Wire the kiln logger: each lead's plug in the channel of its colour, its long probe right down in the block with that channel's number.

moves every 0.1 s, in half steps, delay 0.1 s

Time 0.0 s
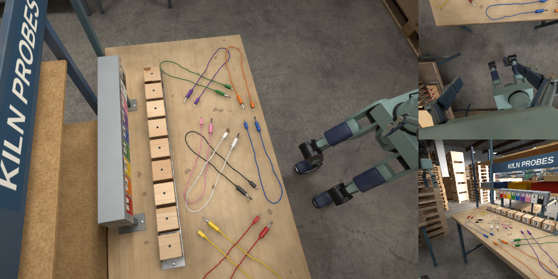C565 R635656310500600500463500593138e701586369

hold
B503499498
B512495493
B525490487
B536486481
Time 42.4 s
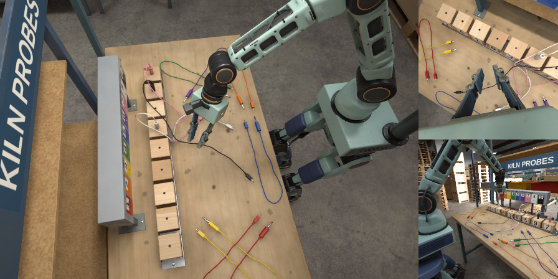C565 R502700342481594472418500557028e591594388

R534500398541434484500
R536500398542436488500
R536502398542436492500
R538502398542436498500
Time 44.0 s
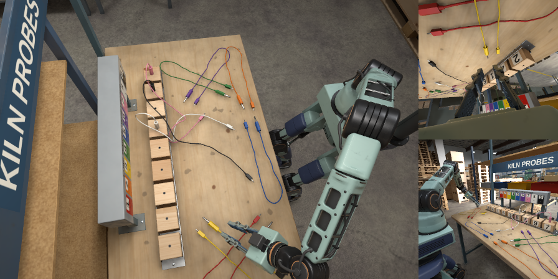C565 R528720272447576537443500418028e594623318

R500568500
R502548500
R500526500
hold
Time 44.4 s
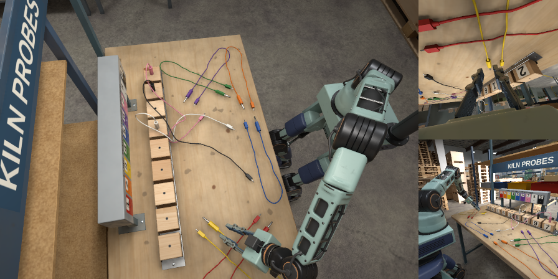C565 R528733272447577537443500418028e592631315

hold
hold
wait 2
R488508509500504500500
R477518515500506500500
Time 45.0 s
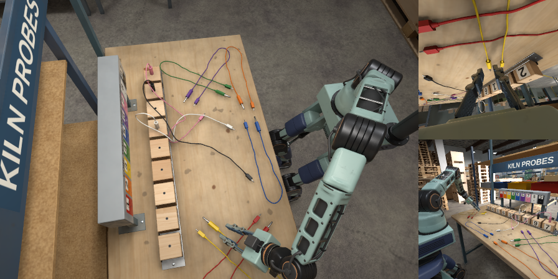C565 R528734272447577537443500418028e592632315

R465532522500508500500
R461538522500510500500
R471538517
R484534511500502500500
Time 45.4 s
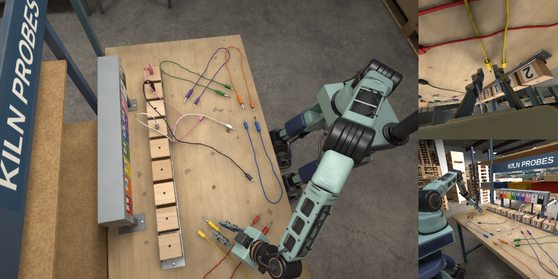C565 R521740276450577540438500422028e588638315

R494524504
R498516502
hold
R500504500500500500503
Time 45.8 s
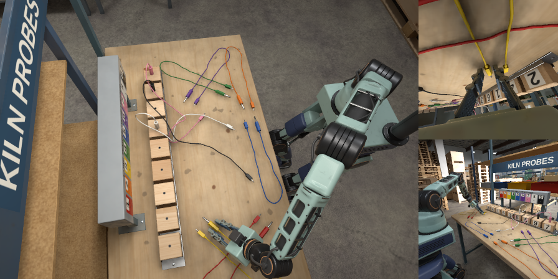C565 R519745278450577541437500422028e587642314

R500504500500500500503
hold
hold
hold
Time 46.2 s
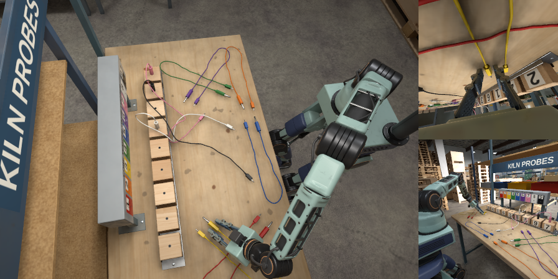C565 R519745277450577540437500422030e587642314

R500504502500500500490
R500504502500500500490
R500504500500500500474
hold
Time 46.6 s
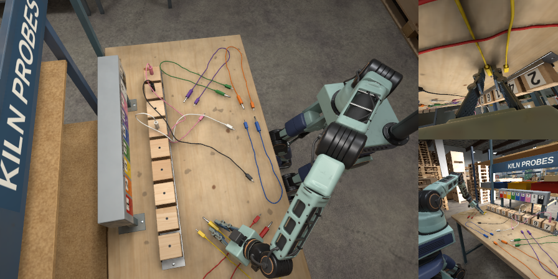C565 R519745278450576541437500422021e587642314

hold
hold
hold
hold
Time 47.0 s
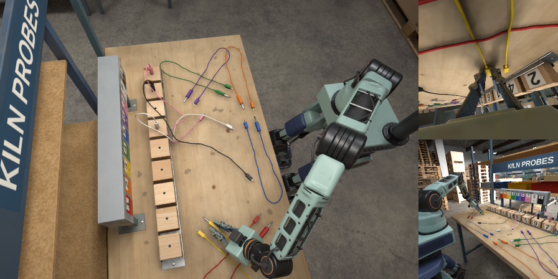C565 R519745278450576541437500422016e587642314

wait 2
R500490500
R500474500
R500448500
R500426500
R500406500
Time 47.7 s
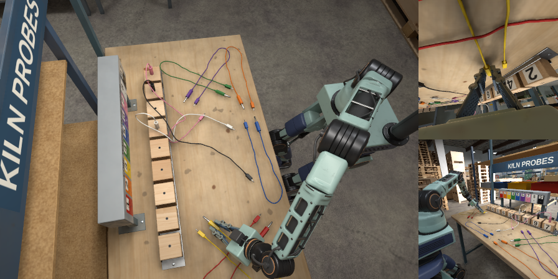C565 R519740278450576541437500422016e587638315

R500396500
R500392500
R498394502500504498500e505454528
R493404512496512494500
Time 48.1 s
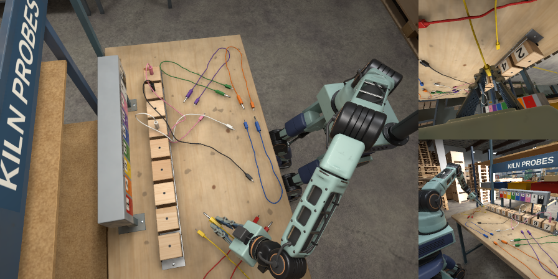C565 R519718278450577540437500422016e590625320

R485414527489524488500
R478430541481536483500
R472440551475548479500
R469450563469556479500
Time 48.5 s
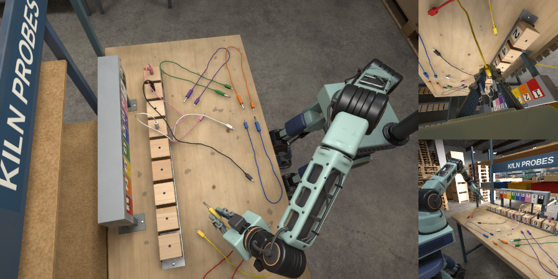C565 R517699283463584541425499434016e587620327

R467456567463560480500
R467456571461562484500
R467456571460562490500
R469458569458560496500
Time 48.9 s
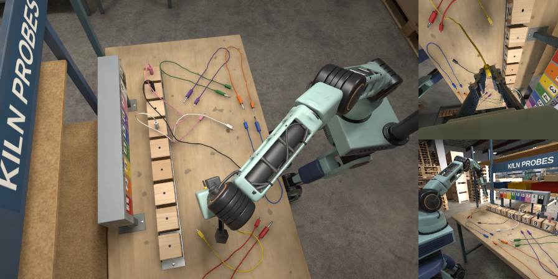C565 R510689295489595529406499467016e578618340

R471458571458560500500
R473468573458562504500
R473482573458562508500
R473498573459560514500
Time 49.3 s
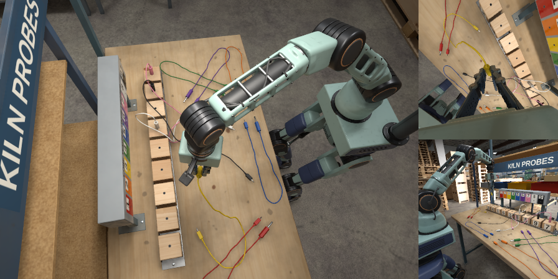C565 R503680313498600496402499519016e578606363

R473510573463560518500
R473522573465562524500
R473528573467562527500
R475532571471562531500
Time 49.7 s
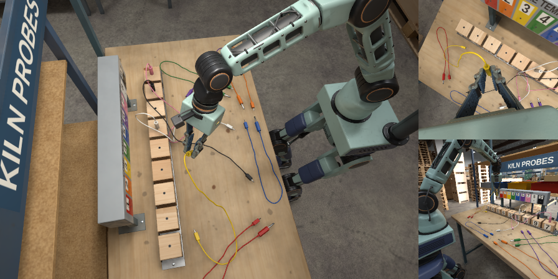C565 R498681327482595474418500557016e590593381

R475532569475560533500
R471532565479558535500
R465532560485556535500
R450532544491546530500
